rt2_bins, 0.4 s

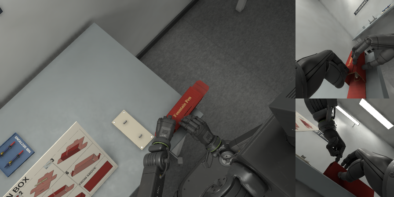R 336 49 38, 96 12 -27, 27 -1 96, 18, tips 13 24 105, 18 55 106, 3 55 105, -10 54 102, -23 57 92. L 370 78 54, 23 -44 -87, -40 77 -49, 0, tips 17 -37 67, 14 -41 105, 5 -37 62, -9 -34 56, -19 -33 50. Base. Camera 162 405 1467, 23 -23 -95, -74 -68 -1

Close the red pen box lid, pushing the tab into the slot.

0 128 128 128 128 128 128 200 128 128 128 128 128 128 128 128 128 128 128 128 128 128 128 129 127 137 128 128 128 255 128 128 128 128 129 128 128 128 128 128 128 128 128 128 128 128 128 128
